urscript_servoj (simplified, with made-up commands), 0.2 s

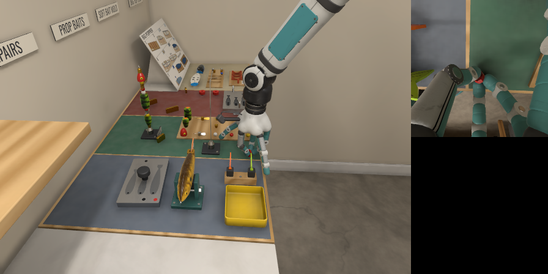R joints 13 40 106 0 32 103, 571 -119 24, 3 -1 -100, -44 -90 -1, 7, tips 0 -10 147, 105 -34 136, 7 10 148, -8 10 147, -105 -34 136. Torso joints 735. Base. Camera 368 517 529, 41 -72 -56, -88 -48 -3
servoj([0.2304, 0.6934, 1.8505, 0.0006, 0.5640, 1.8004])
rq_move(243)
set_thumb([0.000, -0.010, 0.147])
set_index([0.105, -0.034, 0.136])
set_middle([0.007, 0.010, 0.148])
set_ring([-0.008, 0.010, 0.147])
set_little([-0.105, -0.034, 0.136])
set_torso([0.735])
set_base([0.000, 0.000, 0.0000])

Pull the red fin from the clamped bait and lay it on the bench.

servoj([0.2301, 0.6930, 1.8507, 0.0008, 0.5643, 1.8013])
rq_move(237)
set_thumb([0.000, -0.013, 0.147])
set_index([0.104, -0.034, 0.136])
set_middle([0.009, 0.012, 0.147])
set_ring([-0.009, 0.012, 0.147])
set_little([-0.104, -0.034, 0.136])
